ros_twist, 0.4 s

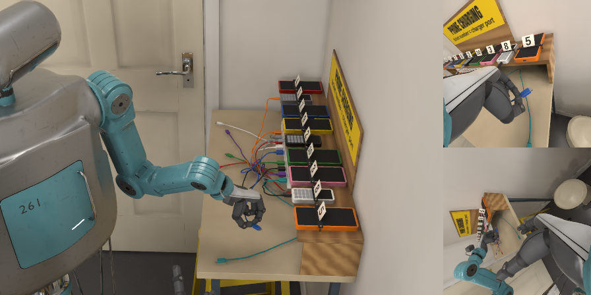R 433 125 201, -59 78 21, 35 48 -80, 96, tips 15 -12 123, 21 106 124, 4 106 125. L 360 416 122, 29 -4 -96, -13 -99 0, 0, tips 17 -38 107, 19 -52 108, 7 -45 63. Base. Camera 986 -414 1072, -55 62 -56, 75 67 0

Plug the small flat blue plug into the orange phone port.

right_twist: {linear: {x: 0.000, y: 0.000, z: 0.000}, angular: {x: 0.00, y: 0.00, z: 0.00}}
right_gripper: {position: 0.096}
right_thumb: {thumb_x: 0.000, thumb_y: 0.000, thumb_z: 0.000}
right_index: {index_x: 0.000, index_y: 0.000, index_z: 0.000}
right_middle: {middle_x: 0.000, middle_y: 0.000, middle_z: 0.000}
left_twist: {linear: {x: 0.024, y: 0.061, z: 0.032}, angular: {x: 0.01, y: -0.04, z: 1.21}}
left_gripper: {position: 0.000}
left_thumb: {thumb_x: 0.001, thumb_y: -0.004, thumb_z: -0.005}
left_index: {index_x: 0.002, index_y: 0.005, index_z: -0.005}
left_middle: {middle_x: 0.000, middle_y: 0.000, middle_z: 0.000}
cmd_vel: {linear: {x: 0.000, y: 0.000}, angular: {z: 0.000}}
